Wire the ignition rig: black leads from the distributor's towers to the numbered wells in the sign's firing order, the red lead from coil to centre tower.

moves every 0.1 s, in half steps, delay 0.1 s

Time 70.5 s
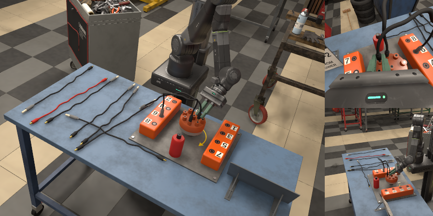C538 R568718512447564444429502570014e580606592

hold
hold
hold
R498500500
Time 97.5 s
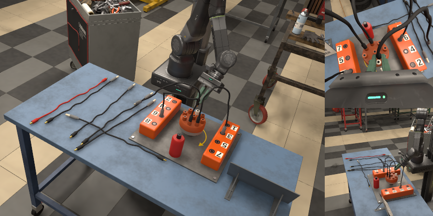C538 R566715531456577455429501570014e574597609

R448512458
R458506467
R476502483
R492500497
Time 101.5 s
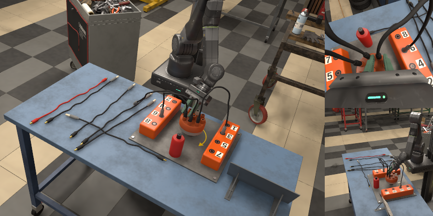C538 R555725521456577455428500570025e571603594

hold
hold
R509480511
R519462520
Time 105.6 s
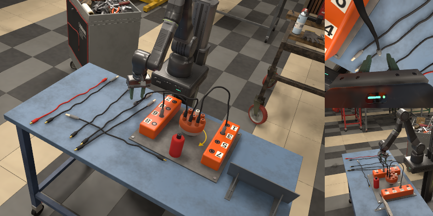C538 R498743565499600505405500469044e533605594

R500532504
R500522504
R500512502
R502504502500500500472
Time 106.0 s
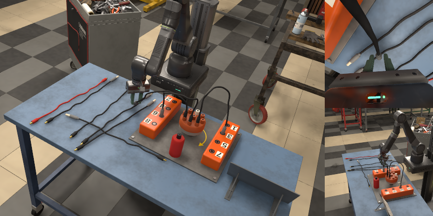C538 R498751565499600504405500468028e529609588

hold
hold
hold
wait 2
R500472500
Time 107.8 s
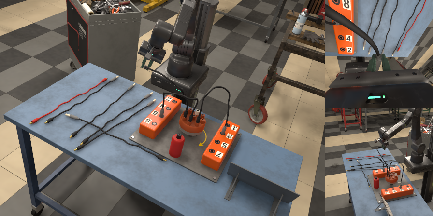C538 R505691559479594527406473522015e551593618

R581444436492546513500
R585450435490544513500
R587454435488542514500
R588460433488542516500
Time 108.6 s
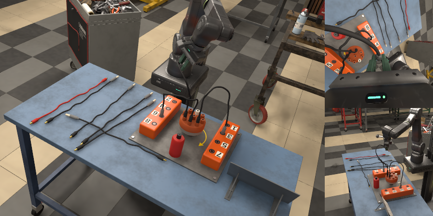C538 R542670530473593525449464578015e562597605

R580504428480530519500
R580518432480532519500
R581530436482532520500
R578544444484532520500
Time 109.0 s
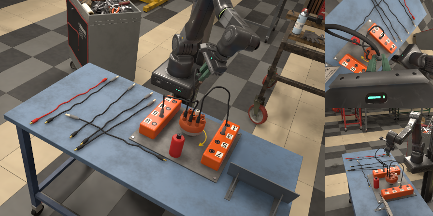C538 R561671514466592520475470592015e571604592

R574556450484534520500
R570568459484534520500
R564578466487532522500
R559588473489530522500
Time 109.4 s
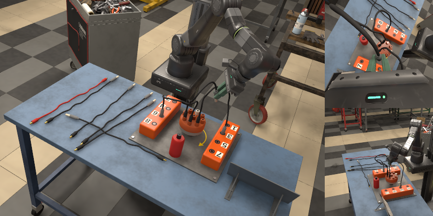C538 R578683502456588520503479598015e583615578

R554596479489530522500
R547602488487528524500
R538606495487526522500
R523602503488520518500
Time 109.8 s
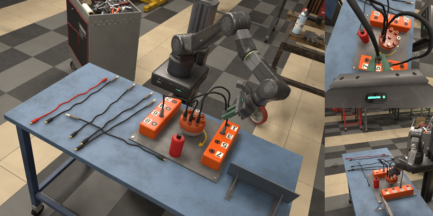C538 R590705497446581524528490595015e595631567

R509594507492514513500
R495572511495510509500
R489550511
R491524509498502500500
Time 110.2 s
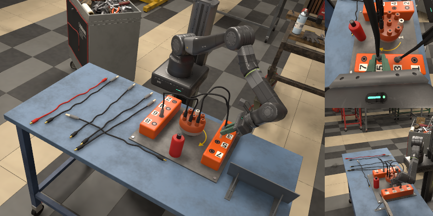C538 R593725497441576526541500591015e601642561

R497506506
hold
hold
hold
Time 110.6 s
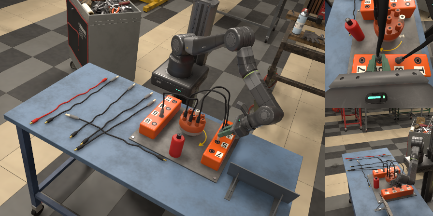C538 R592728498441576526542501591015e601642561

hold
R498498502
hold
hold
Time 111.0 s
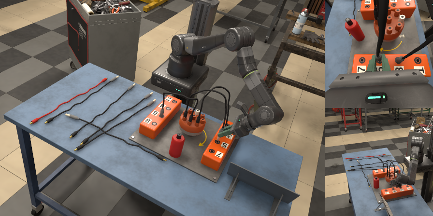C538 R592728498441576526542501591015e601642561

R499498504
R499500504500498500500
R498504502
R498508502
R498512502500500498500
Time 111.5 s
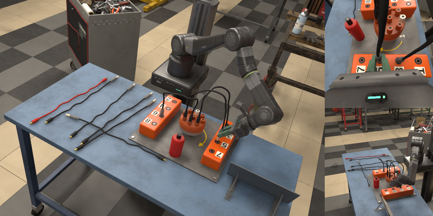C538 R592729498440576526541501591015e601642561

R499512504
R499514504
R498514502
hold
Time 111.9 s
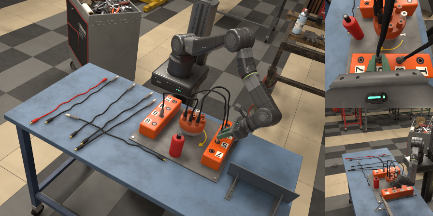C538 R592732498441577526541501591015e601643561

hold
hold
R498508502
R498518502
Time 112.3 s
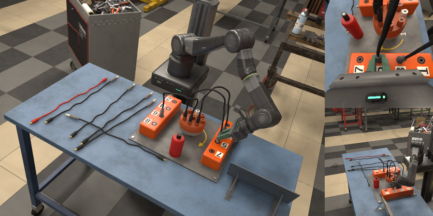C538 R592733498441577526541501591014e602644560

R498524502
R498524502
R498522502
R498526502
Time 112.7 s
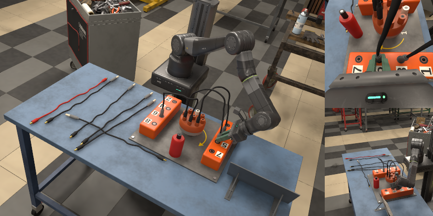C538 R592736498440576526541501591014e602646559

R498528502
R496524502
hold
hold
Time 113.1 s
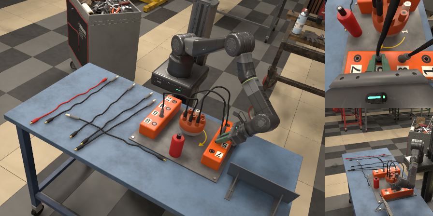C538 R592739498440576526541501591014e603648559

R496508502
R496500502500500498510
hold
hold
hold
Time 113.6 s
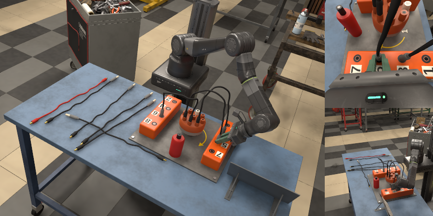C538 R592739498441576526541500591015e602647559

hold
hold
hold
hold
R514478496
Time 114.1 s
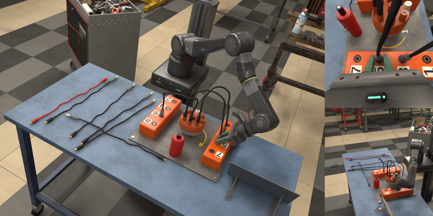C538 R592739498441576526541500591024e602647559

R531456488
R540438481
R538424479501498496518
R518406480504496487500
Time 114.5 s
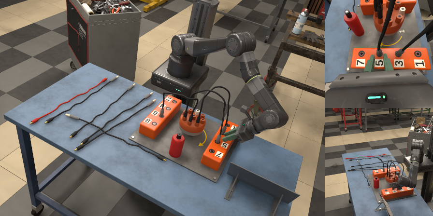C538 R599729495441577526541500591024e604648559

R490392481507496479521
R460394489509492473500
R440402501510488470500
R425410513512484470500
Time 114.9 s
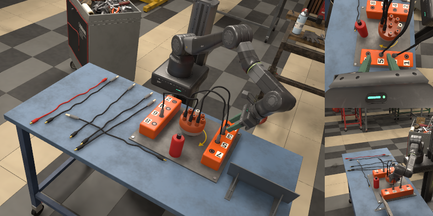C538 R595707491454584528535488593045e598640561

R418420520512482468500
R417426528510482469500
R418432536508482471500
R421440542506482471500
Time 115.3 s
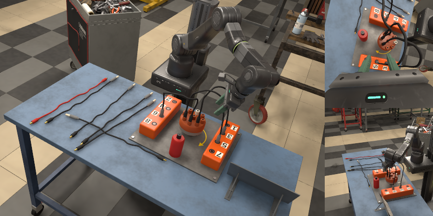C538 R577689496471591530517474595045e583625567

R419448546504482471500
R418458551505480473500
R420468552507480475500
R420478554507480477500
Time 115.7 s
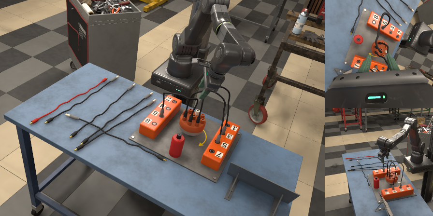C538 R559679506486594531497468595045e569612578

R419488558507480479500
R419496564507482479500
R420504568507482479500
R421512574509482479500
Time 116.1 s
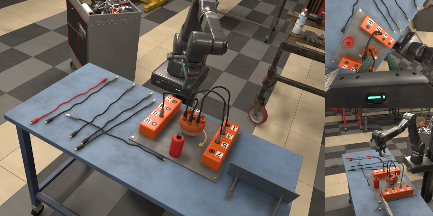C538 R541678518497594535477465591045e559606586

R421518576509482477500
R424524582509482477500
R424530588511482476500
R426534590511482476500
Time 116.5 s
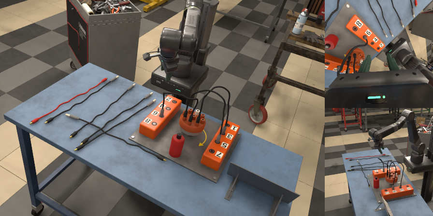C538 R524683535509590542459465584045e550602593

R426538590509482475500
R428540589509484475500
R428542587507486477500
R426544584505486477500
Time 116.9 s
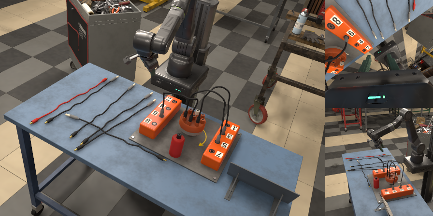C538 R507691554520584550442469575045e541602596

R424546582505486479500
R423548580504486481500
R423550578504488481500
R421550578504488483500
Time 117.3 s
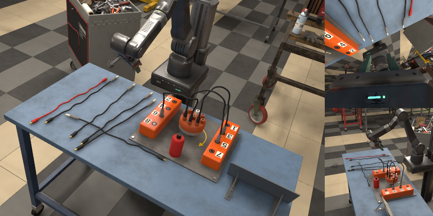C538 R490702572528579555430477568045e529605596

R419554575504488485500
R421554574504488487500
R423556574502488488500
R427558576502488488500
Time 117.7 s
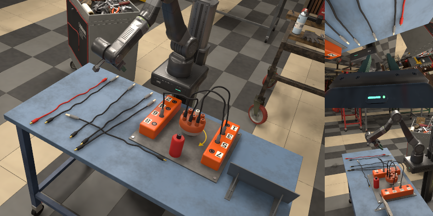C538 R472714588533573560423485561045e514612594

R429562577502488488500
R435566581502488486500
R443568580502488486500
R455568572502490488500
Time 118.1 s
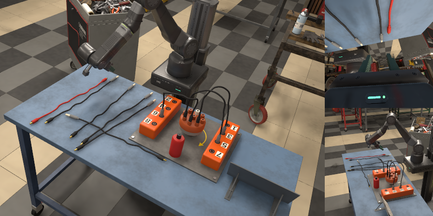C538 R457728606536568564416494555045e497621594

R465568563501492490500
R479560543501494492500
R491548523
R499526510500498500500
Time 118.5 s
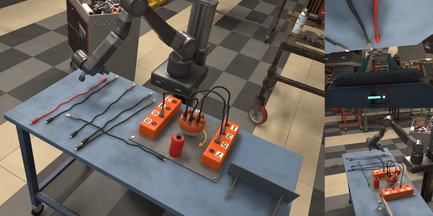C538 R450742618539564566414500550045e484632596

hold
R502498500
hold
R502500500
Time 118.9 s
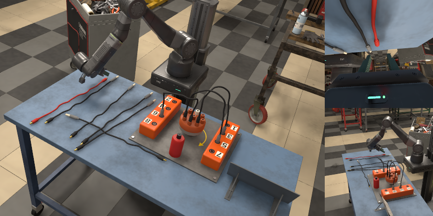C538 R450744618538564566413500550045e483635596

hold
hold
R504500500
hold
R504498500
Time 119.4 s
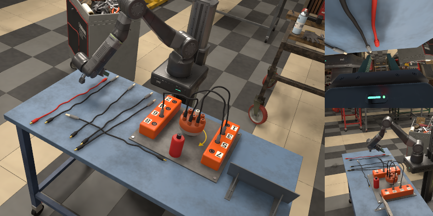C538 R450745618538564566413500550045e483635596

hold
hold
R504516501500500500491
R506534501500500500482
R506540501
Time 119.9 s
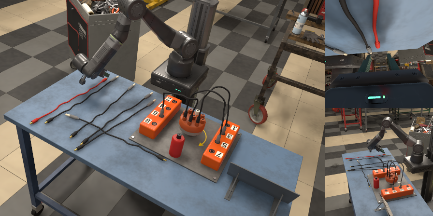C538 R451747618538564566413500550045e482636595

R504538501
R504528501500502500500
R504520500
R502510500
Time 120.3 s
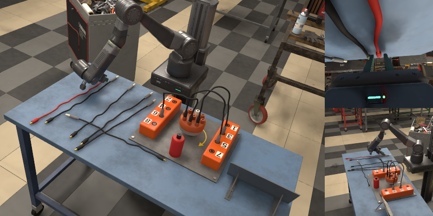C538 R451755618539564566414500551027e479641593

R502502500500500502472
hold
R502498502
hold
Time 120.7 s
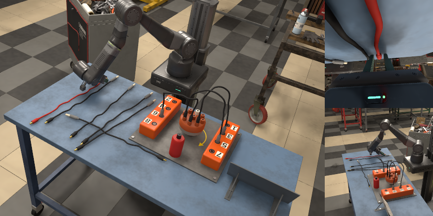C538 R451756618539564566414500551027e479642593

hold
hold
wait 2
R502472500
R502442500498500500500
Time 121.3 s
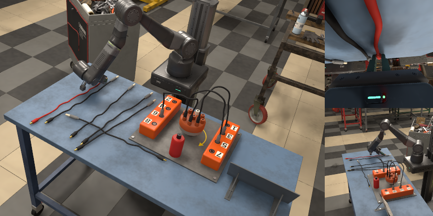C538 R451756618539564566414500551014e479642593

R505414493497506504500
R512396486497514510500
R521390471492524519500
R525392459489534526500
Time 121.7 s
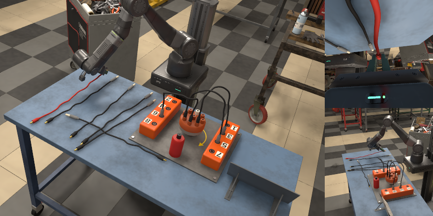C538 R452739617539567563416497555014e486629598

R532396452487540528500
R536400449487544528500
R540402447485544528500
R540402445485542528500
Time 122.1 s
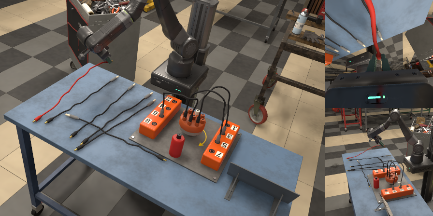C538 R458716606539580545437488577014e503611606

R541402441487540526500
R539404439487538524500
R539404439489534524500
R541404439491532523500
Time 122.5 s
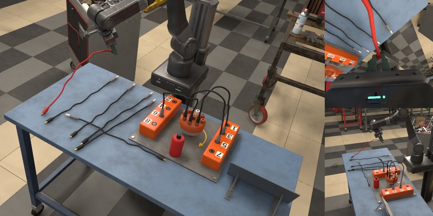C538 R467694593532591525466487593014e522599616

R545404438491532523500
R549408440489530522500
R559416440489526522500
R571430441487524524500
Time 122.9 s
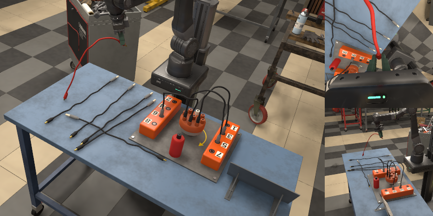C538 R476674580520597511491490599014e539593624

R586450443485520526500
R596470446483514524500
R603492453481508523500
R606510459479502523500
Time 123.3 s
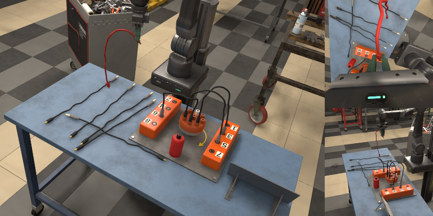C538 R495662567502600499507501600014e553590637

R607526469476496521500
R606538477474490517500
R605544483475486513500
R603548485477482513500
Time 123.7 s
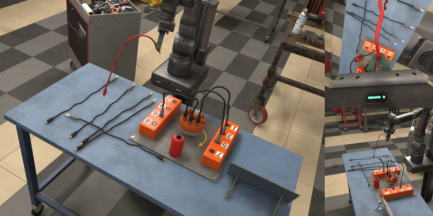C538 R518667560487597481504519598014e559591654

R601554487479476513500
R602558491483472512500
R602560491492468515500
R599562490497464521500
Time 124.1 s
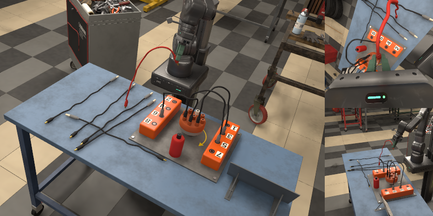C538 R541678557482592464486534593014e553592664

R595564486501460526500
R593564484504458532500
R590566479504454536500
R583566474503452540500
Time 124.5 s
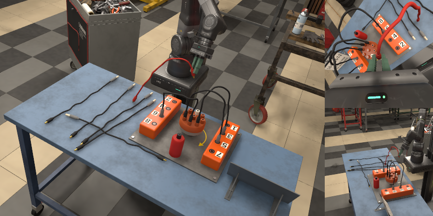C538 R562691555475587457454528584014e551591652

R566570460503452542500
R545576444503456540500
R511572430503468528500
R479562424502480516500
